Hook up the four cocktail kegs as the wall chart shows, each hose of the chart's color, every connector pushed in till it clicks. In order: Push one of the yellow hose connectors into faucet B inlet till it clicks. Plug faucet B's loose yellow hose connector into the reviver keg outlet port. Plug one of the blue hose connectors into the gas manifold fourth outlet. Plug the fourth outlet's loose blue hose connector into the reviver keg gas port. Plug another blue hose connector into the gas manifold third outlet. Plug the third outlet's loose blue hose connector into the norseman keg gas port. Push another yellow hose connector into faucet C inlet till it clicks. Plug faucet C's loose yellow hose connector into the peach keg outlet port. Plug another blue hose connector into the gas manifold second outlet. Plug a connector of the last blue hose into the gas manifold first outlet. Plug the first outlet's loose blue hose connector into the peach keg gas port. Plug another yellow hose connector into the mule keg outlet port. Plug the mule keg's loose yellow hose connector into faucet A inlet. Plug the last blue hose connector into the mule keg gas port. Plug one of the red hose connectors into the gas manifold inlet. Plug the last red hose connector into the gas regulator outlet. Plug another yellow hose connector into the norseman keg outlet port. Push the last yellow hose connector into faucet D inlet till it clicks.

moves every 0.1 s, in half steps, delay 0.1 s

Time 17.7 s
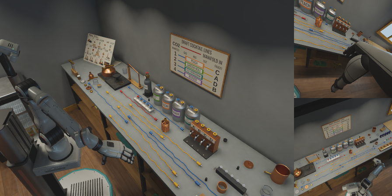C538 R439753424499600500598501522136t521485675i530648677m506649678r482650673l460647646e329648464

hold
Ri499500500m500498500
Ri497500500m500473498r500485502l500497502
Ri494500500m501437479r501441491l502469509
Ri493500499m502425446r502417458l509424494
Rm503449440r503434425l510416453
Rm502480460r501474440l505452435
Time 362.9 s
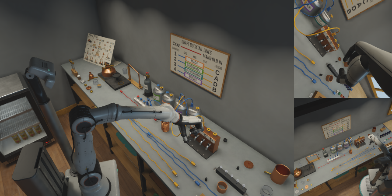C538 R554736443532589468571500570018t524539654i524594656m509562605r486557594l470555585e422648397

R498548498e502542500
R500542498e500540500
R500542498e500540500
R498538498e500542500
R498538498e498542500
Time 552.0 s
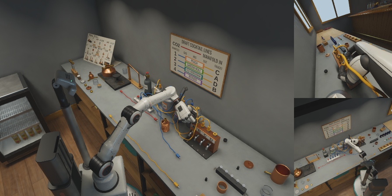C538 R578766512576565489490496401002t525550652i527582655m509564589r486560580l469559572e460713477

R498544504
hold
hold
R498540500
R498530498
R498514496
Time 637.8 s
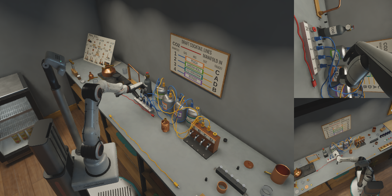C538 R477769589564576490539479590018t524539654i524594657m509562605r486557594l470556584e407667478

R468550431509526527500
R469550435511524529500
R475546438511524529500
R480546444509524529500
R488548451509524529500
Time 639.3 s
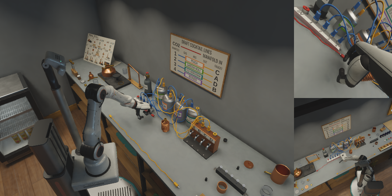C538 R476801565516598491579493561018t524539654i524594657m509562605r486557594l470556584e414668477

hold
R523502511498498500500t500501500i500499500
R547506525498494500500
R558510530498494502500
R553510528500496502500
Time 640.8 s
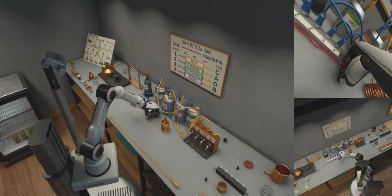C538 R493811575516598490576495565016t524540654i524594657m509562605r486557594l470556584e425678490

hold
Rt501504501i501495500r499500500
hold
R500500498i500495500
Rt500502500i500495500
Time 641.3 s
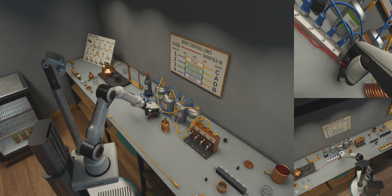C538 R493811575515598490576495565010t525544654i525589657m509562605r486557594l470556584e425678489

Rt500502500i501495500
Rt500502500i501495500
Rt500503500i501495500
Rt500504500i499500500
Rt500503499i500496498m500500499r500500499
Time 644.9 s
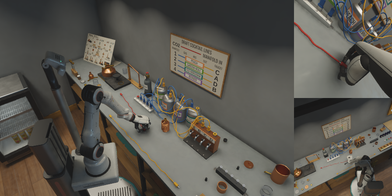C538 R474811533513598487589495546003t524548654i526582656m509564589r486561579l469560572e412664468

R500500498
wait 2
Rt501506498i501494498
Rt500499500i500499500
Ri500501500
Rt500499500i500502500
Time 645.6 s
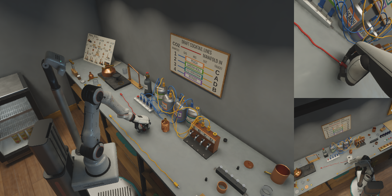C538 R474811533513598487589495546006t524546654i525583657m509564589r486561579l469560572e412664468

Rt500499500i500502500
Rt500497500i499503500
Rt500491500i499511500m500499506r500498505l501498504
Rt500489501i498513500m500499508l500498504
Rt500490501m500499508r500496506l501497508
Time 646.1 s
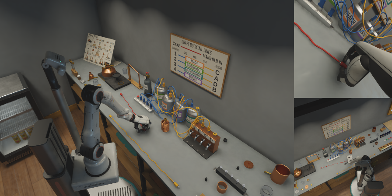C538 R474811533513598487589495546018t524539654i524594656m509563594r486559583l469558575e412664469

Rt500493501i500501500m499500508r500498507l500499505
Rm499499508r500499506l500500504
Rr500501505l501500502
R500494498t500498501i500499500m500500503r500500503l501500502
R500484498t500499502i500499500r500500503l501500502
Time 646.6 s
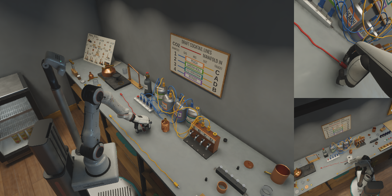C538 R474811533513598487589495546024t524533654i524595656m508562604r486557592l469557582e412664468

R500468498t500502501l500500502
R500448498t500505500l500499502
R496436504t500505499
R489430513l501499501
R487446513
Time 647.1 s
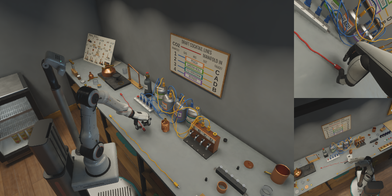C538 R473797535513598487588494546019t524538655i524595657m509562605r486557594l469555585e407660458

R492474505
hold
hold
hold
hold
R498496504500510502500
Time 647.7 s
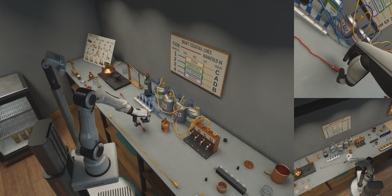C538 R472794536513598487589495546019t524539654i524595657m509562605r486557594l470555585e406660456

R499492508498518504500
R499490512498524504500
R499490512498530504500
R498490514498534504500
R497490512498534504500
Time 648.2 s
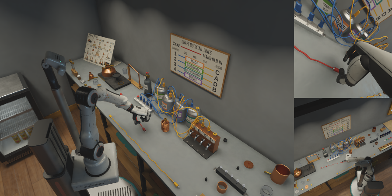C538 R471792539507598484596498527019t524539654i524595657m509562605r486557594l470555585e407662463

R497490510499536506500
R497492510497536506500
R499492508497536506500
R499490508499536506500
R499490506499536506500
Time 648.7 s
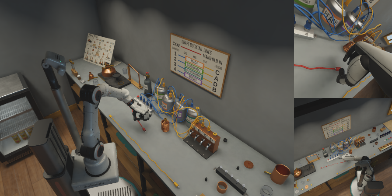C538 R470790542496598482600503492019t524539654i524595657m509562605r486557594l470555585e410665472

R499492506498536504500
R499492508498536504500
R499490508499536506500
R499490508499536506500
R499490508499536506500
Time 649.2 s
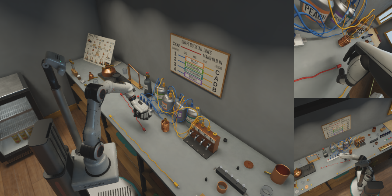C538 R469787545485598485591507458019t524539654i524595657m509562605r486557594l470555585e414669481

R499490508499536506500
R499488508499536506500
R499488510500536504500
R497488510500534504500
R497488510499534506500
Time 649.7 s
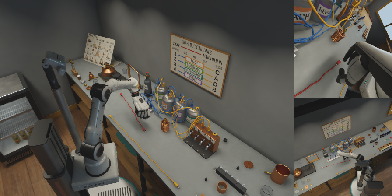C538 R468785548477597491571510430019t524539654i524595657m509562605r486557594l470555585e419675487

R497486512499536506500
R497486512501538506500
R497486512501536506500
R498488514501536506500
R496488515499536506500
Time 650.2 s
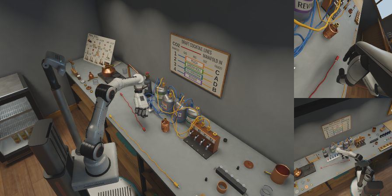C538 R467781552471596500542512410019t524539654i524595657m509562605r486557594l470555585e425680493

R496486515499536506500
R498486516501536506500
R498488516501536506500
R496488517499536506500
R496488517499536508500
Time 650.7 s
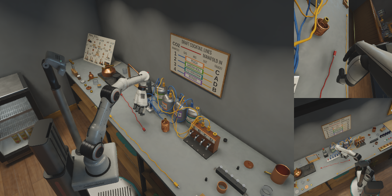C538 R466778558468594509508512401019t524539654i524595657m509562605r486557594l470555585e431686497

R496488517499534508500
R496488519499536508500
R496488519501536508500
R496488519501534508500
R496488517499534508500
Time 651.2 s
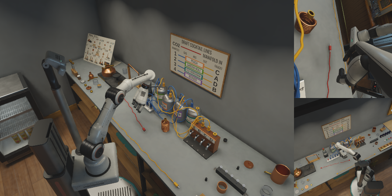C538 R465775564467592519473510404019t524539654i524595657m509562605r486557594l470555585e437692499

R496488519499536508500
R496488519501536508500
R494488519501536508500
R496486519501536508500
R494488519501534508500
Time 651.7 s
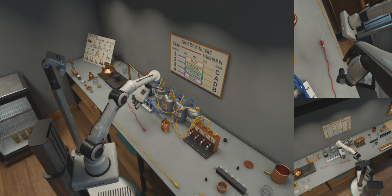C538 R464772571469591528441505419019t524539654i524595657m509562605r486557594l470555585e441694498

R494488519501534506500
R494488517501530506500
R495486513501526506500
R495488511500520504500
R497490506502516502500
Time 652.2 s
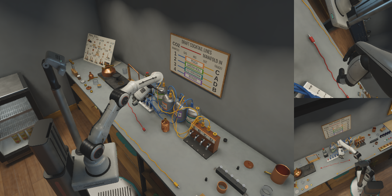C538 R464769576473589535421500439019t524539654i524595657m509562605r486557594l470555585e442693496

hold
R498498498
R498498498500500500500
hold
hold
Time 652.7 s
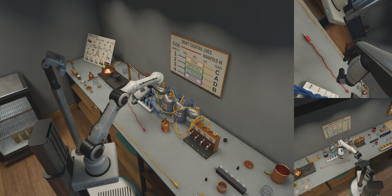C538 R463769577474589537418499443019t524539654i524595657m509562605r486557594l470555585e442692496

hold
hold
hold
R498498496
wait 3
B499502500
B496508500
B492517500
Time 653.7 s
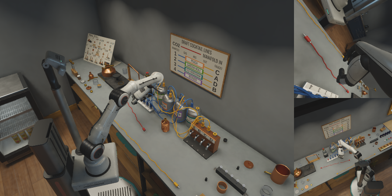C538 R463769578474589537418500443019t524539654i524595657m509562605r486557594l470555585e441692497

B488526500
B484534500
B480541500
B477548499
B475553499
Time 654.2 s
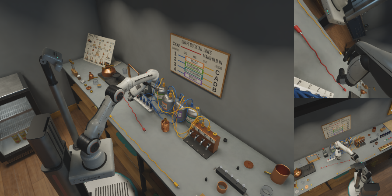C538 R451769593474589537418499443019t524539654i524595657m509562605r486557594l470555585e428692514

B473557500
B471559500
B470561500
B471560500
B471561500
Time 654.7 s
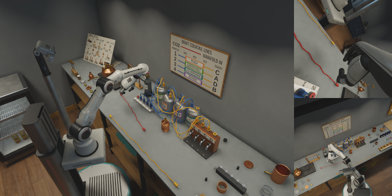C538 R430769621474589537418500443019t524539654i524595657m509562605r486557594l470555585e406692542

B472559499
B474554500
B476549500
B479542500
B483536500
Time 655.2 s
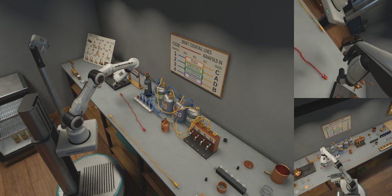C538 R410769647474589537418500443019t524539654i524595657m509562605r486557594l470555585e387692567

B487528500
B491520500
B495511500
hold
hold
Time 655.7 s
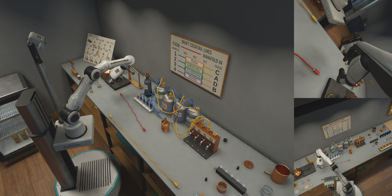C538 R402769658474589537418500443019t524539654i524595657m509562605r486557594l470555585e381692576

hold
hold
hold
R498500498
R500512496e500516500
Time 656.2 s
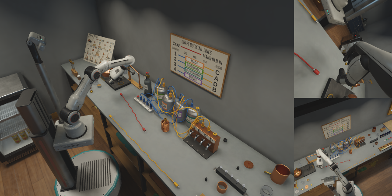C538 R403769657474589537418499443019t524539654i524595657m509562605r486557594l470555585e381692576

R500528496e500532500
R498542498e500542502
R498550498e500544502
R498548498e500544502
R500540498e500542500
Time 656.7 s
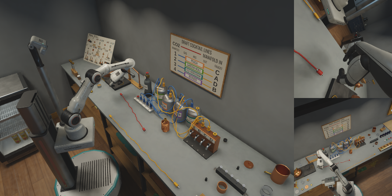C538 R403779657474589537418500443019t524539654i524595657m509562605r486557594l470555585e381702576

R498534498e500540500
R498534496e500540500
R498536498e500542500
R500530498e500542500
R500514498e500528500
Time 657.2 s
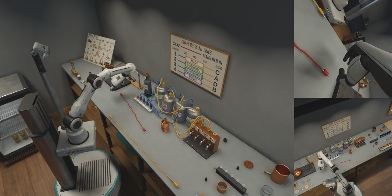C538 R403790657474589537418499443019t524539654i524595657m509562605r486557594l470555585e381713576

hold
hold
hold
hold
R509500511
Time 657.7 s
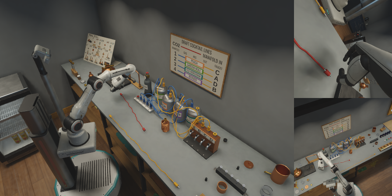C538 R403791657474589537418500443019t524539654i524595657m509562605r486557594l470555585e381714576

R523500526
R530500531
R527500527
R516514514
R507530505502500498500
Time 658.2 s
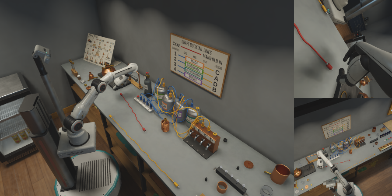C538 R409792664474589537418499443019t524539654i524595657m509562605r486557594l470555585e387727582

R502522500
R500506500
hold
hold
R499514494513504509500t500501500i500499500
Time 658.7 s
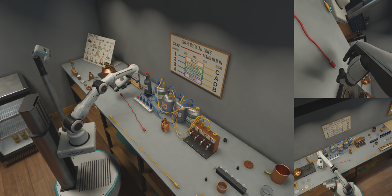C538 R410796665474589537418500443019t524539654i524595657m509562605r486557594l470555585e387728582

R501528490526508515500t500503499i500495498m500500499r500500499l500500499
R505536487530510517500t500501500i500499500m500500501r500500499l500501500
R503536490528510517500t501504499i501495499m500500499r500500499l500500499
R501540492519508512500t500499501i500501501m500500501r500500501l500500501
R499540494511504507500
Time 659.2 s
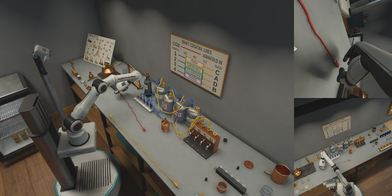C538 R410804664467576557414500449013t524542654i525591656m509562604r486557593l470556584e390722575

R498532496504502502500
R498526496l501500500
R500512498
hold
R500504498500500500500
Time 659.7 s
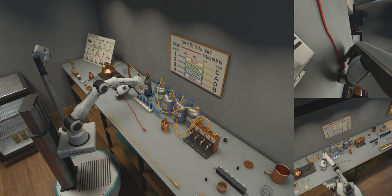C538 R410810664466573559413500451016t523540655i524594656m509562605r486557594l470556585e391723575

Rt501500500
Rt501503500i500497500
R498502498t501505500i500495500
hold
Ri501495500
Ri501495500
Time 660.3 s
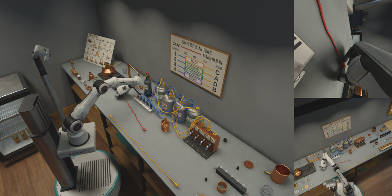C538 R410810664466573559413500451009t524545654i525590657m509561605r486557594l470556585e391723575

Rt500501500
Rt500502500i500495500
Rt500503500i500495500
R500502498t500503500i500495500
Rt501503500i501495500
Rt501503500i501495500
Rt501502499i501496498r500500499l500500499
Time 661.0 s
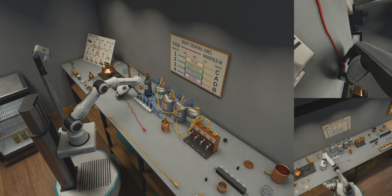C538 R410810664466573559413500451004t524548655i525585657m509561605r486557594l470556585e391723575

Rt501511494i502487493m500500497r500500496l500500497
Rt502520489i504480488m500500495l501500496
Rt503522488i505478487r500500496l501501496
Ri505477487m500500495r500500496l501501496
R500500498t503522488m500500496r500500496l501501496
